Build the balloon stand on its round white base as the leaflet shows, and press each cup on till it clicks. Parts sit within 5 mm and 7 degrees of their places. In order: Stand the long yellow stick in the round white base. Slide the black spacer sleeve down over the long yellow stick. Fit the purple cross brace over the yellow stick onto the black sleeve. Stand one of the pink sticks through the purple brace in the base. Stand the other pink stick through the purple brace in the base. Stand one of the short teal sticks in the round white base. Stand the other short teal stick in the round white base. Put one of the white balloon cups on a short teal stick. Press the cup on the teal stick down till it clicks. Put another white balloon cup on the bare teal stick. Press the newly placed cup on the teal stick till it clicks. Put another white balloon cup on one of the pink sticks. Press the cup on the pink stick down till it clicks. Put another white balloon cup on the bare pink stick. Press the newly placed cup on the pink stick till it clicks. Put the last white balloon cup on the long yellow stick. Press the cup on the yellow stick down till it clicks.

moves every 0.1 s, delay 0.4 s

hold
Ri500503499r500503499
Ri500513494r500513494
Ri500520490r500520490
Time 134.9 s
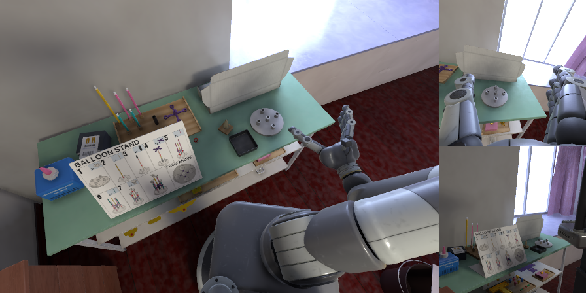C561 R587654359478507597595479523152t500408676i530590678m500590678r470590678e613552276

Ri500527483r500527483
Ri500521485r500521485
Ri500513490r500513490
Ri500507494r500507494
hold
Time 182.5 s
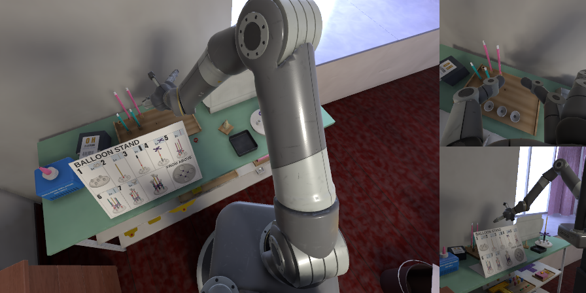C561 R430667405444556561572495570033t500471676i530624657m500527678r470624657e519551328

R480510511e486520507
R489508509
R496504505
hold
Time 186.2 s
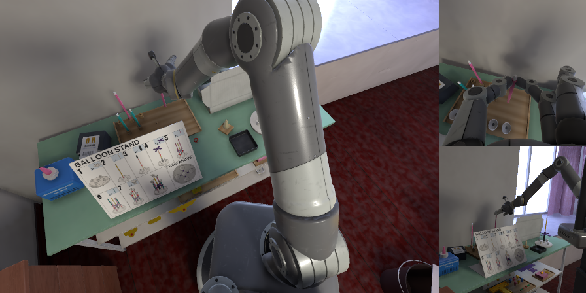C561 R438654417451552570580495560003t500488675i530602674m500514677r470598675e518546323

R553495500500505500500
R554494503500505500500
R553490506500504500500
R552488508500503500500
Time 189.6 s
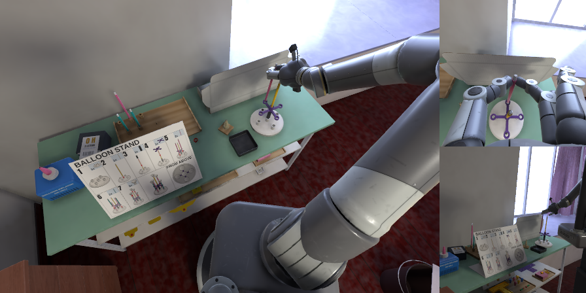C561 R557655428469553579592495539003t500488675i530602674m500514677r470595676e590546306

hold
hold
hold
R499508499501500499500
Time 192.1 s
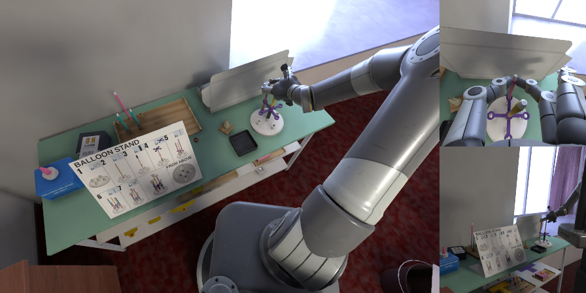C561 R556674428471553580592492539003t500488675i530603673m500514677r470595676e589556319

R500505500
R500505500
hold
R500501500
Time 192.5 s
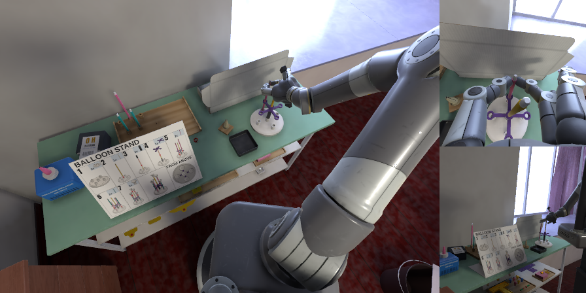C561 R556677428471553580592492539003t500488675i530603673m500514677r470595676e590558320

hold
hold
Rt500514494i500503498m500473487
R500500500t500502499i500501500m500495498
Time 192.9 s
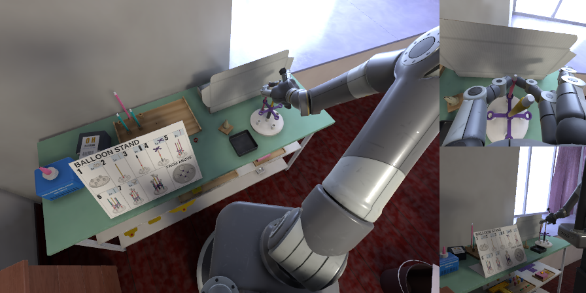C561 R556678428471553580592492539003t500488675i530603673m500514677r470595676e590559321

Rt500499500m500501500
R501499499t500498500m500502500
R504495492t500497500i500501500m500503500
R506488486t500492500i500504498m500505500r500505497
R504478489500499501500t500486500i500512492m500511500r500516491
R500471498500498501500i500513491m500508500r500517490
R491466509500496500500i500507495r500520487
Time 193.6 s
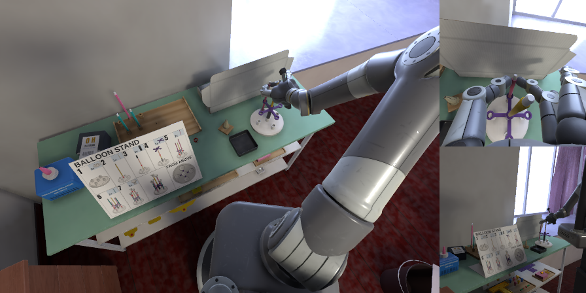C561 R556678428471553580592492539008t500486675i530603673m500517678r470595676e590559321

R481462517500495500500i500509492r500515490e493486490
R470465518499495500500i500506495r500510492e488488496
R461471515499496500500i500508493r500505496e484490501
R454480508500497501500e476489505
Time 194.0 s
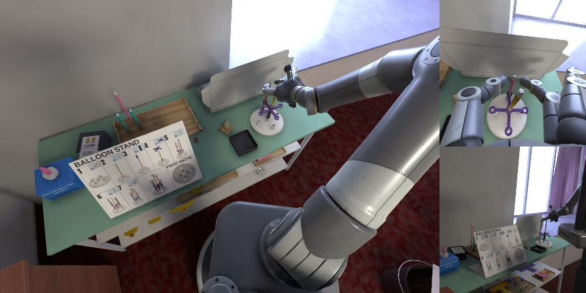C561 R557670424469553579591493540028t500475675i530613667m500526678r470608669e591553314

R450488501500498501500
R448495495
R448499492501499500500i500501499
R449502489
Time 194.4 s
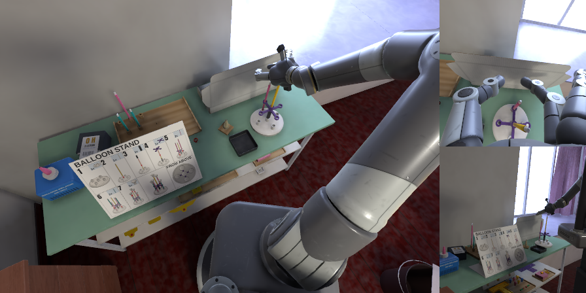C561 R545655431464553577588493546032t500471675i530621660m500527678r470623658e586547311

R450504488500500500500
R450506486
R450506485
R450507485e457496504
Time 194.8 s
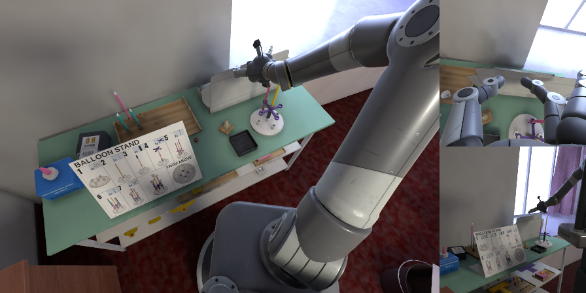C561 R522652430462553576587494548032t500471675i530624657m500527678r470625657e571542315

R451508485500501500500e458498503
R450508484
R450508484
R451506485
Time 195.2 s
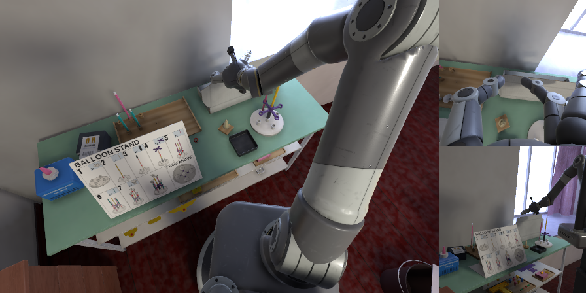C561 R500654424461553576587494549032t500471675i530625657m500527678r470625657e554540318

R450506486
R449505487
R449504488
R449503491
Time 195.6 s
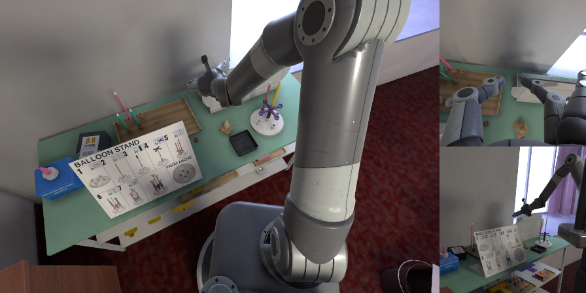C561 R478658417462553576588494548032t500471675i530625657m500527678r470625657e537540319

R448504493499500500500
R448505495
R448507496500499500500
R449508496
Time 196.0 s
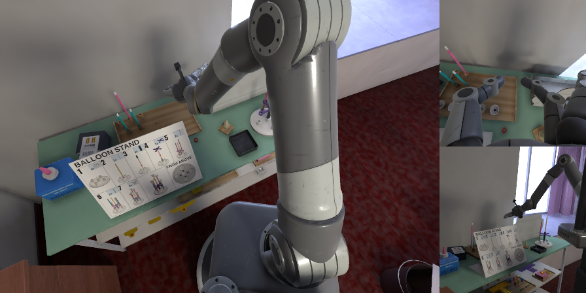C561 R456660411462553576588494548032t500471675i530625657m500527678r470625657e523542319

R450509496
R449510496500500501500
R449511497e464523496
R450512498500499500500e465524495
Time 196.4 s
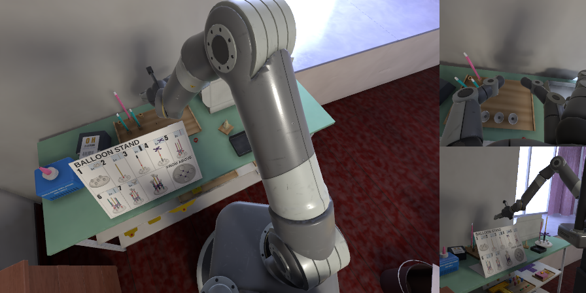C561 R432662409461553575587495549032t500471675i530625657m500527678r470625657e508548319

R452512499
R460512501
R468511503
R479509504
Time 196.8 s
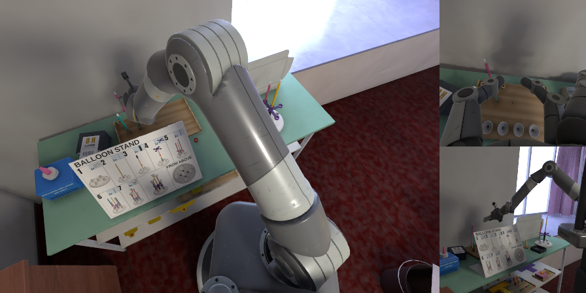C561 R410667408461553575587495549032t500471675i530625657m500527678r470625657e492557318

R488507504
R494503503
hold
hold
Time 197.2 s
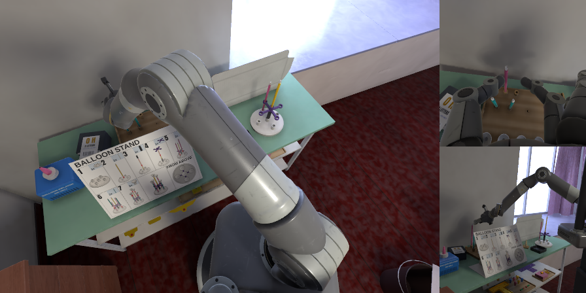C561 R391673408461554575587495549032t500471675i530625657m500527678r470625657e480569317

hold
hold
hold
R497506506t500504500m500495500
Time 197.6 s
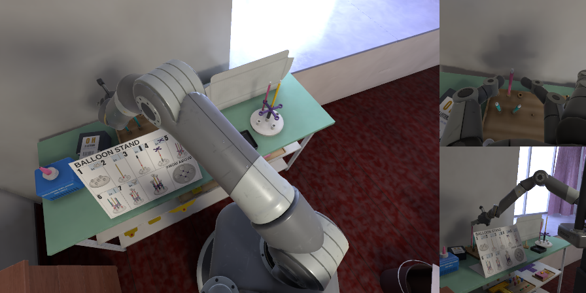C561 R388675409461553575587495549032t500471675i530625657m500527678r470625657e477573317

R494512511
R492515513
R492512513501499500500t500504500m500495500
R494509510t500504500
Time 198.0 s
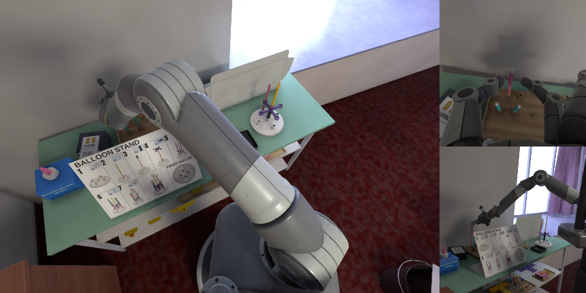C561 R388675409460553575587495550032t500471675i530625657m500527678r470625657e477572317

R497506508m500495500
R498503504500500501500t500504500m500495500
Rm500495500
Rt500504500m500495500
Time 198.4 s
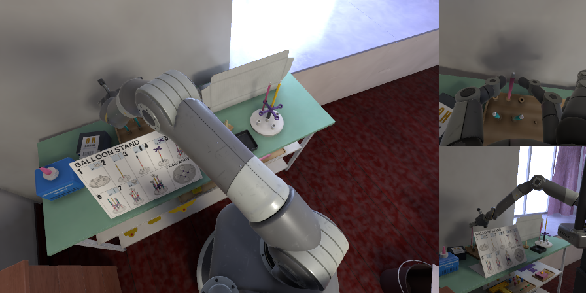C561 R384681415460553575586494550021t500476675i530625657m500520678r470625657e475580319

Rt500504500m500495500
Rm500495500
R500498500t500499500m500499499
R500489500t500509497i500496503m500485493r500498502
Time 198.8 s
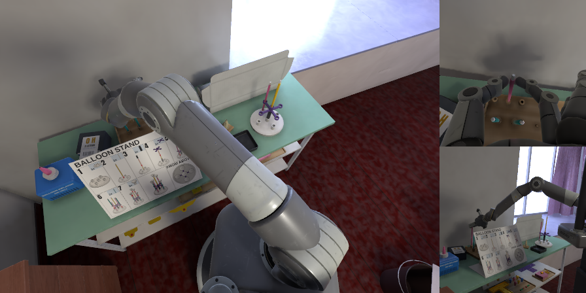C561 R383682416460553575587495550012t500480675i530625657m500515678r470625657e474584320

R501480500t500519491i500493506m500470483r500495505
R506474499t500527486i500492506m500462476r500491507
R514473499500501500500i500492506m500463477r500492507
R527474499500502500500i500492506r500492506
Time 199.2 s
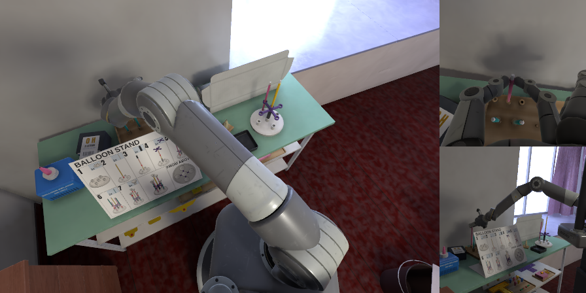C561 R383681416460553575586495550007t500481676i530625657m500512678r470625657e474583320

R539477497500503499500t500525488i500492505r500492506
R547478497499503500500i500492505r500492505
R550480497499503500500i500492505r500493505
R551483497500504499500i500492505r500494504
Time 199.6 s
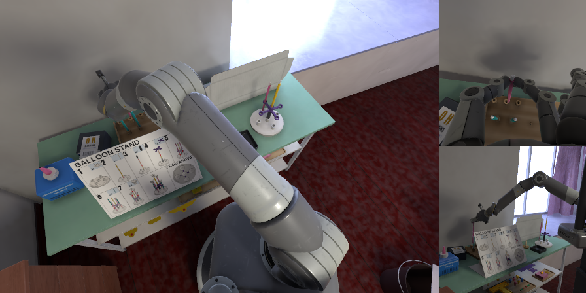C561 R388670416460552575587495549003t500484674i530615664m500510677r470616665e477575318

R550485496500504500500i500492504
R550486496500504500500i500491504r500501499
R552487497499504500500r500501499
R553489497499504500500i500496502r500500499
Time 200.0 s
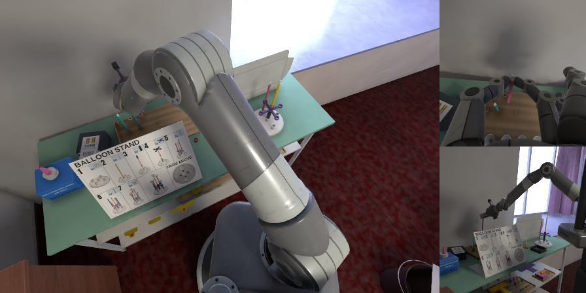C561 R408661415464553577589495545003t500484674i530605671m500510677r470607671e489559317

R552490497500503499500r500497501
R552493497500503499500r500495502
R553495497500504500500r500494503
R553496496500504500500r500494503
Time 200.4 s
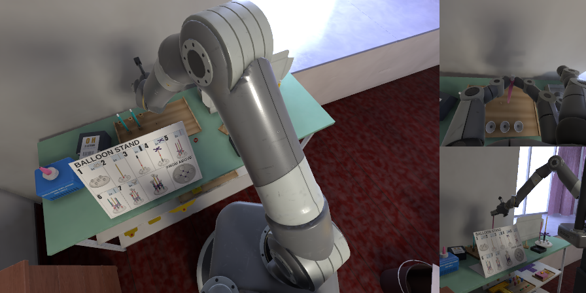C561 R430655413468553579591496540003t500484674i530596675m500510677r470605672e501547314

R553497496499504500500r500494502
R553498496499504500500
R553499497500504500500
R553499497500504500500
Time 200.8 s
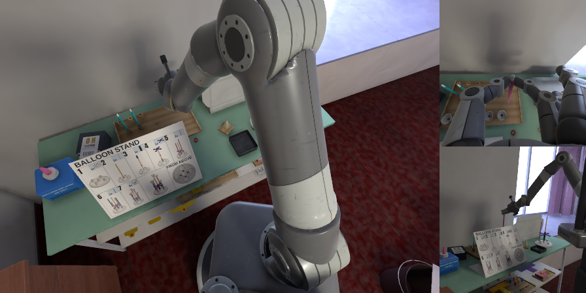C561 R454652411472552580593495536003t500484674i530595676m500510677r470599674e514539311

R552498497500503500500
R552498496500503499500
R553499496500504499500
R553499496500504500500
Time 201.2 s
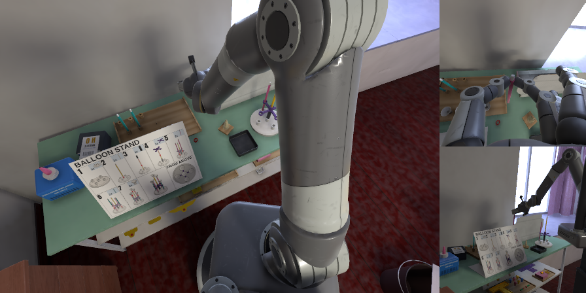C561 R477651410476553582595495530003t500484674i530594676m500510677r470594676e525534308

R553499497500504500500
R553498497500504500500
R552499496500503500500
R552500496500503500500
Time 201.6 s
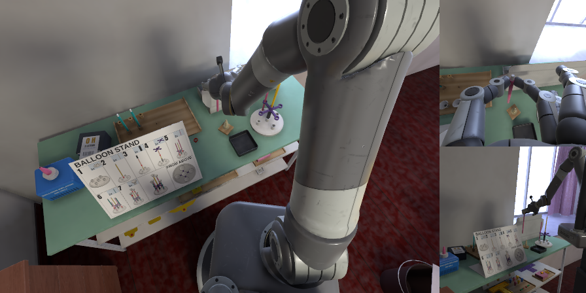C561 R500650408481553583597495525003t500484674i530594676m500510677r470594676e535530304

R553499497500504500500
R553500496499504500500
R552501496499504500500
R551502497500503500500
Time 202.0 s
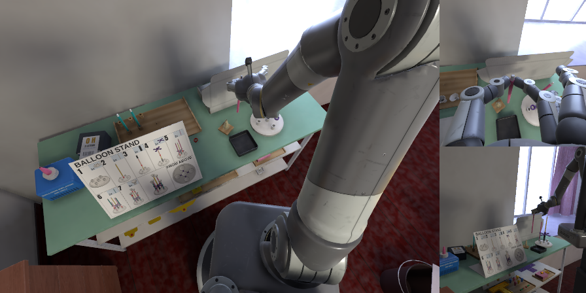C561 R524650406485553584598495521003t500484674i530594676m500510677r470594676e544528300

R549502497500503500500e515503499
R543504497500503500500
R535505497500503500500
R525506498
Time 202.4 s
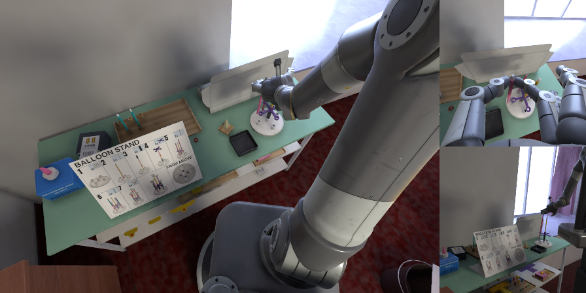C561 R547650405490553584599495515003t500484674i530594676m500510677r470594676e553527298

R516505499
R507504500500501500500
hold
hold
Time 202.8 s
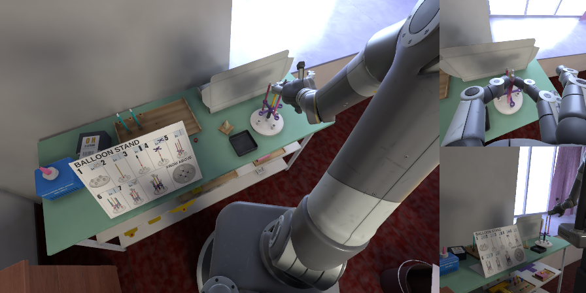C561 R565652404493553584599495511003t500484674i530594676m500510677r470594676e559529298

R500499500
hold
hold
hold
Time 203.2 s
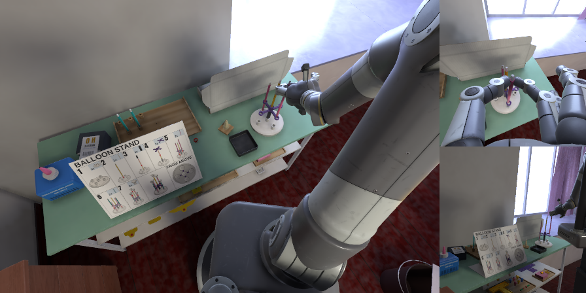C561 R567653403493553585599496510003t500484674i530594676m500510677r470594676e562530299

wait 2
R501501500
R502503500
R502504501
R501505501
R500506500
R500506500
R500506500
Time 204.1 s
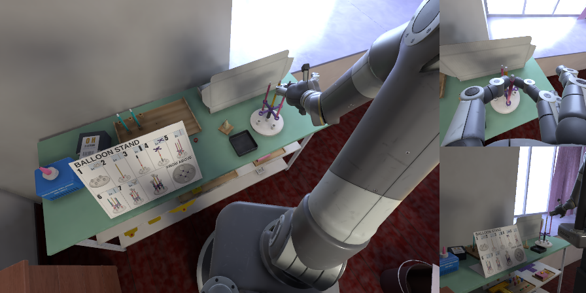C561 R568654404494553585599495510003t500484674i530594676m500510677r470594676e562530299

R500504500
R500502499
hold
hold
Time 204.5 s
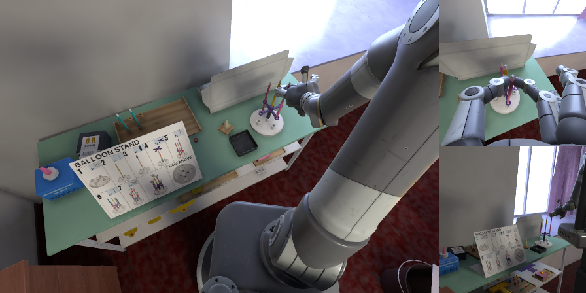C561 R568656404494553585599496510003t500484674i530594676m500510677r470594676e563531302

hold
R500508500
R500516499
R500523499501500499500
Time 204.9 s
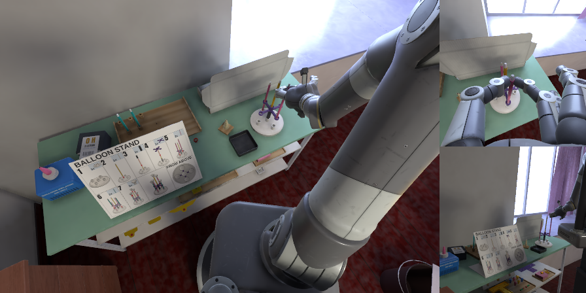C561 R568657404494553585599495510003t500484674i530594676m500510677r470594676e563532302

R500525499
R500523499
R500518500
R499511499
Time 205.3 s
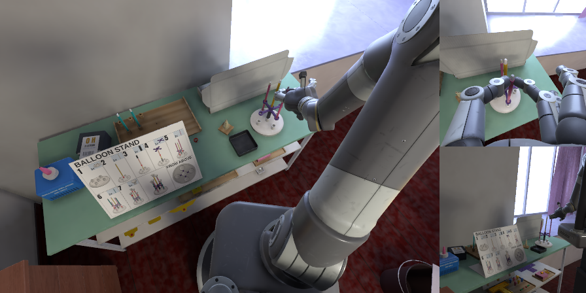C561 R568662403494553585599495510003t500484674i530594676m500510677r470594676e565534305

hold
hold
R500499500
hold
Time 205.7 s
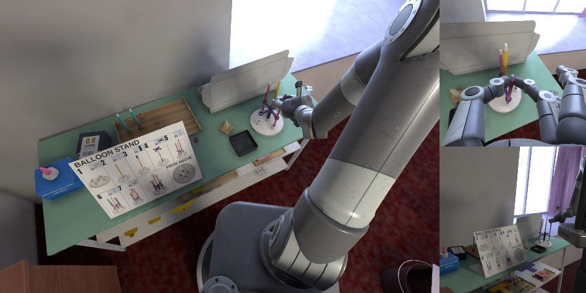C561 R568671403494552585599494510003t500484674i530594676m500510677r470594676e569540314

R500500500
R500501500
R500504500500500501500
R500505500
R500505500
R500505500
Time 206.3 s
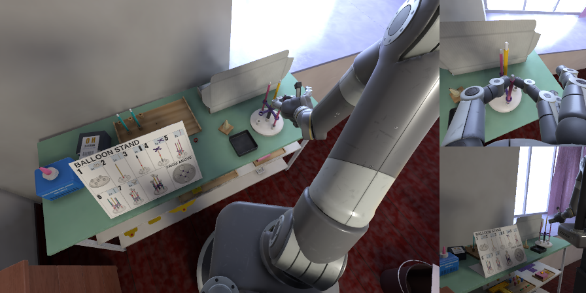C561 R568671403494552585599494510003t500484674i530594676m500510677r470594676e569541314

R500506500
R501506500
R501505500
R500505500e497504505
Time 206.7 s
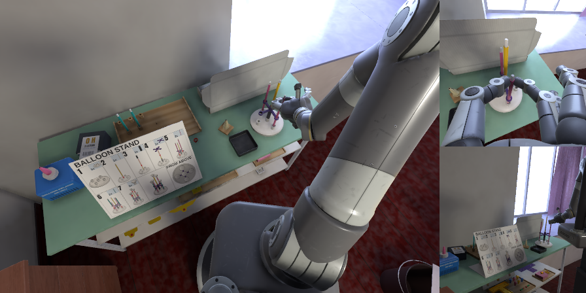C561 R568673403494552585599495510003t500484674i530594676m500510677r470594676e570542316

R500506500e497504506
R499506500e500504505
R500505500e502504504
R500503500e502502502
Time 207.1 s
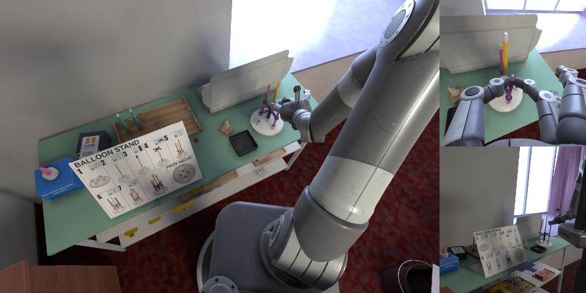C561 R568676403494552585599495510003t500484674i530594676m500510677r470594676e571544318

hold
Rt500525487m500464478
hold
Rt500522489m500468482
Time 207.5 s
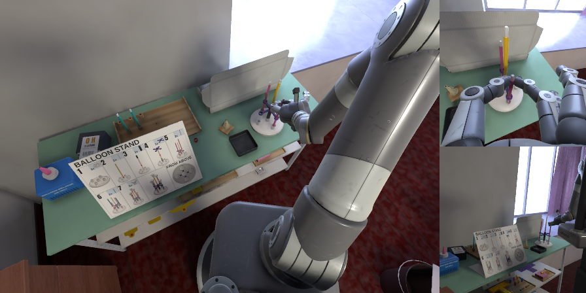C561 R568678403494552585599495510003t500484674i530594676m500510677r470594676e571546320

Rt500509496m500486494
Rt500499500m500500501
R500499500t500498500m500501500
R500499499t500497500m500502499
R501495492t500497500m500503499
R501489484t500489500i500513494m500514500r500512494
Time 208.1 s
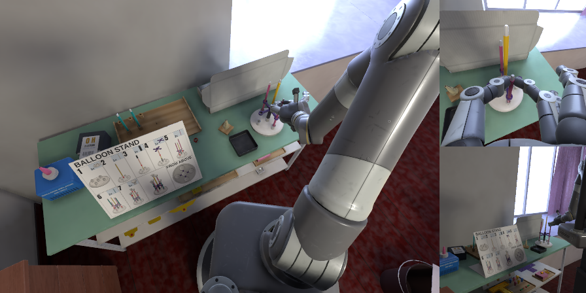C561 R568678403494552585599495510003t500484674i530594676m500510677r470594676e571546320

R496488478500496500500t500489501i500517491m500514501r500517491
R488491474500491500500t500493501i500517490r500521488
R481495475500486500500i500516489
R474499477500482500500i500513490r500511492
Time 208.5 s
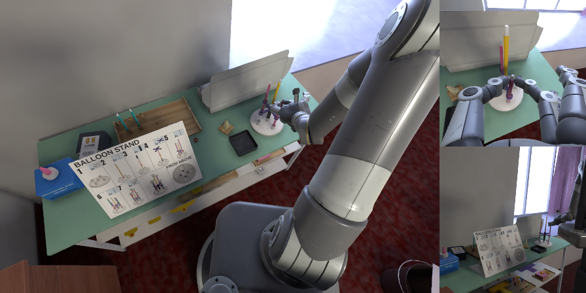C561 R568678402494552585599495510010t500480675i530594676m500513677r470594676e571545319

R469501479500481500500i500509493r500508493
R466502482500481501500i500505496r500507495
R460501485499481501500
R454499488499481500500e490499504
